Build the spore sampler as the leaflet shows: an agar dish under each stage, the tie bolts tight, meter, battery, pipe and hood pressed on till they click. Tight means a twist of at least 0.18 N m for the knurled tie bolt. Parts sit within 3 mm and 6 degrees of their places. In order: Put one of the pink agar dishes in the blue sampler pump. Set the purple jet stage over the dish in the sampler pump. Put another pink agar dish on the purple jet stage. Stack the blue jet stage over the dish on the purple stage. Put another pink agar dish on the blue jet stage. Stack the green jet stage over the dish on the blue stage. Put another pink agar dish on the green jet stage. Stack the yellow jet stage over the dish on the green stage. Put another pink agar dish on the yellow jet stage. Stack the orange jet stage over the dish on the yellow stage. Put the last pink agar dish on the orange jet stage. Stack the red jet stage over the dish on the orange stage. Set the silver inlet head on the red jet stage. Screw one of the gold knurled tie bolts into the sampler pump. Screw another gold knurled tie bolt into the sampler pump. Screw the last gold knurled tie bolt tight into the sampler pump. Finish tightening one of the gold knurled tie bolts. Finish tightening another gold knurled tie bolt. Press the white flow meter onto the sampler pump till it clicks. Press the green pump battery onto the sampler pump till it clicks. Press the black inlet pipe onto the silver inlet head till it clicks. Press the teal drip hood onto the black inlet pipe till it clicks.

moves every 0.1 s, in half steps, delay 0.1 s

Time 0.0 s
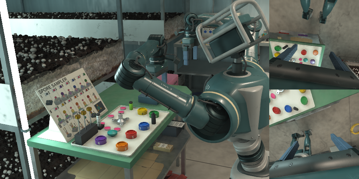C520 R562616665499600499552501586110e637575663 L516626587500600499447500415110e489582517

hold
B501499500
B502497499
B504493498
B505490496
B507487495
B509483494
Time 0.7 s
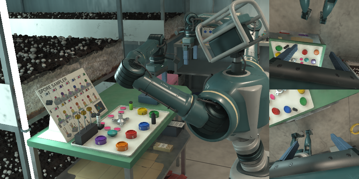C520 R563616668499600499552501585110e637575666 L517626590500600499447500415110e489582521

B512480493
B513477492
B515475491
B516472491
B517470490
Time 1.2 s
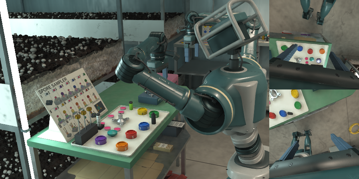C520 R567616681499600499555501584110e641575677 L518626605500600499444500417110e489582536

B518467489
B519466488
B520464487
B521462487
B522461487
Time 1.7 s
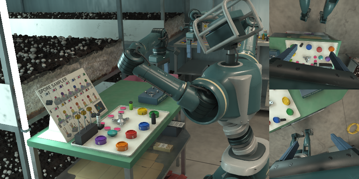C520 R573616702499600499558501581110e647575695 L522626628500600499441500419110e490582560

B522460486
B522460486
B523459486
B523459486
B523460486
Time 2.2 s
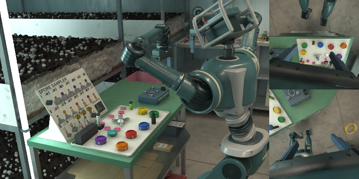C520 R582616727499600499562501578110e656575717 L527626656500600499437500422110e492582590

B522461486
B522461487
B521462487
B520464488
B519465488
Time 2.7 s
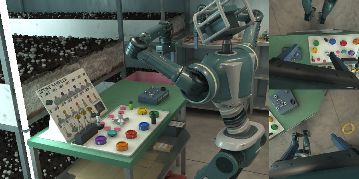C520 R592616752499600499566501575110e665575737 L534626683500600499433499426110e495582619

B519467489
B518469489
B516472490
B514474491
B513477492
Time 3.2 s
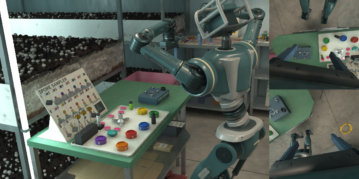C520 R602616772499600499569501572110e674575754 L540626705500600499430499428110e499582643

B511480493
B510483494
B508486495
B506489496
B504493498
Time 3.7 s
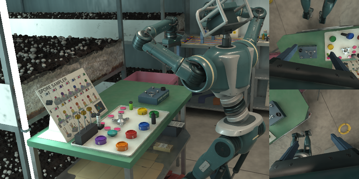C520 R608616783499600499571501571110e679575764 L545626718500600499428499430110e502582657

B502496499
hold
hold
hold
hold
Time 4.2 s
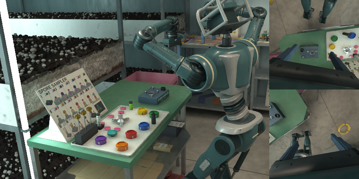C520 R609616785499600499571501570110e681575765 L546626721500600499428499431110e502582660

L491518498498496499500
L479538494498490499495
L466562489498482496500
L457576488498476496491
L451590486496472495500e468542469
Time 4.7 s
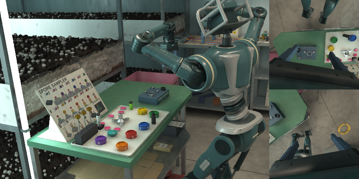C520 R609616785499600499571501570110e681575765 L540636719502600498435500424101e499586658

L446592485496470495496
L445592484496470495500
L442590484496470495495
L440586483498468493500
L436580482499468494495
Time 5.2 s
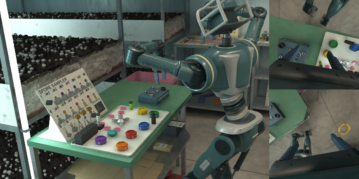C520 R609616785499600499571501570110e681575765 L526660715508600496458500409092e491599649

L436572482499466494500e486536459
L436562482498464493495e490528463
L435552484498464493500
L433544483499464492495
L432532481500464493500
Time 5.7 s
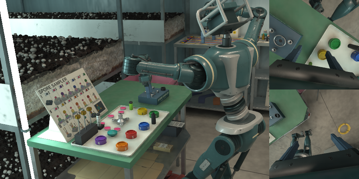C520 R609616785499600499571501570110e681576765 L509677711515599498489500401077e488609639

L432522481500464493495
L433512483500462493500
L435504484500462493494
L432500484502464494500
L430500483502464494495
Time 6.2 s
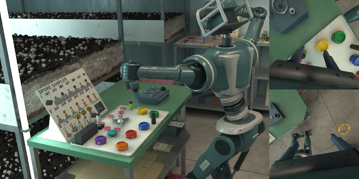C520 R609616785499600499571501570110e681575765 L491681706522597505523500403066e487614630

L430506483502464494500e502502481
L432514484503464492496
L434530485505464494500
L438544486504468495500
L453542490502476497500
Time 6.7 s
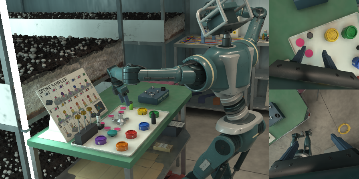C520 R609616785499600499571501570110e681575765 L473686702525596515553500416057e487617625

L468530493501482498500
L482514497
L494504498500498500497
hold
hold
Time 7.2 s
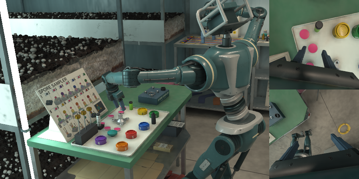C520 R609616785499600499571501570110e681575765 L467691700524595519562500422054e487620625

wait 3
L504510508500500500497
L508522513502498501496
L506528512
L502526507500500500497
L500516503
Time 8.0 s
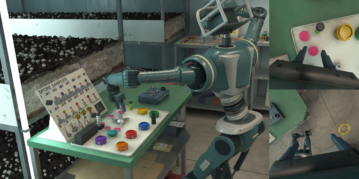C520 R609616785499600499571501570110e681575765 L468695702524595520563500422050e487621626

hold
hold
L500500500500500500497
L500500500500500500496
L500500500500500500497
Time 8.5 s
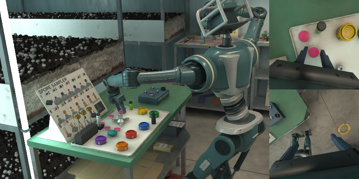C520 R609616785499600499571501570110e681575765 L468697703524595519562500422044e487622627

hold
L500500500500500500497
hold
L500500500500500500497
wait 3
L503480502
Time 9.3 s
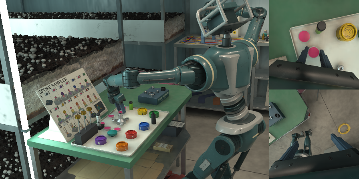C520 R609616785499600499571501570110e681575765 L468697703524595519562500422038e487622627

L508456509
L525436526500502500500
L543430542501504498500
L563444560500506500500e499470534
L575464571500508500500e500472550
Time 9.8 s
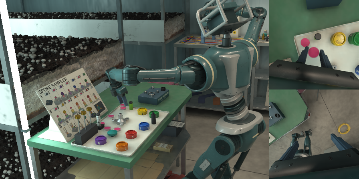C520 R609616785499600499571501570110e681575765 L472687706524595519562500421038e487618628

L580480577500508500500
L581490578500508500500
L582494581500508500500
L580496580501508498500
L578496576501508498500
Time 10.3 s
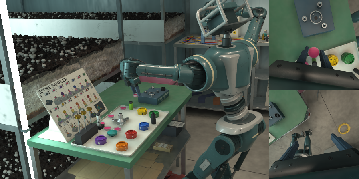C520 R609616785499600499571501570110e681575765 L494679727525595517555500417038e487614644

L575498571500506500500
L558500556500504500500e517496560
L538502539e514492541
L518502519503502500500e507496518
hold
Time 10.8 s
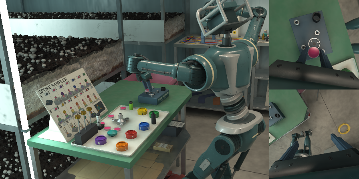C520 R609616785499600500571501570110e681575766 L511679744527595516551500414038e491613661

hold
L498500499500500500500
hold
hold
L512510507
L523520512
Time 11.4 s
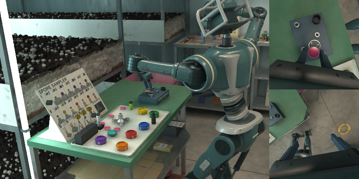C520 R609616785499600499571501570110e681575765 L511679744527595516551501414038e492613661

L523526512
L514524508
L506522505
L502518501
hold
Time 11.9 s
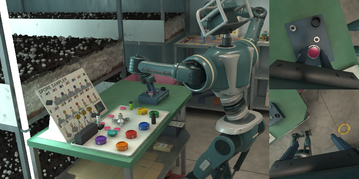C520 R609616785499600499571501570110e681575765 L516685747527595516551500414038e493616664

hold
hold
L500504500
L500500500499500502510
hold
L500500500500500500500
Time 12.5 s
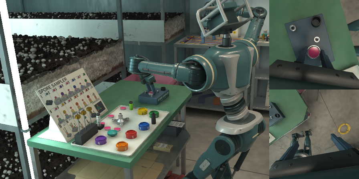C520 R609616785499600499571501570110e681575765 L516685747526595516551500414047e493616665

hold
hold
hold
L500478497
L496460489498498499503
L478464459498490499500
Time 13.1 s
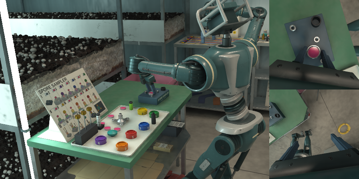C520 R609616785499600499571501570110e681575765 L516685747527595516551500414048e493615664

L461486426500480500500
L449496407500476500500
L449500402500476500503e481488391
L449500402500474500500
L447502400500474500500
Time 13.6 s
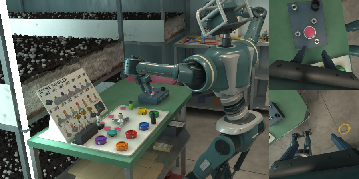C520 R609616785499600499571501570110e681575765 L506679728524595520564500423054e488611643

L445502399498474499500
L445502399498474499504
L447502400498474499500
L447502400499474502500
L445500399499474502500
